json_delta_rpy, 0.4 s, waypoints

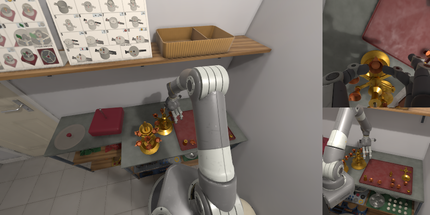R 570 268 159, -1 -1 -100, -55 -84 1, 31, tips 0 -30 158, 30 95 176, 0 25 160, -30 94 176. Base. Head 18 50. Camera 13 180 908, 61 19 -77, 30 -95 0

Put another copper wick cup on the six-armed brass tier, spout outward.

{"arm": {"position": {"x": 0.3, "y": 0.2, "z": 0.8}, "grip": 0.20, "thumb": {"thumb_x": 0.0, "thumb_y": -0.9, "thumb_z": 0.0}, "index": {"index_x": 0.0, "index_y": -0.4, "index_z": 0.2}, "middle": {"middle_x": 0.0, "middle_y": 1.0, "middle_z": 0.1}, "ring": {"ring_x": 0.0, "ring_y": 0.1, "ring_z": -0.1}}, "base": {"forward": -0.2, "left": 0.0, "turn_left": 0.0}}
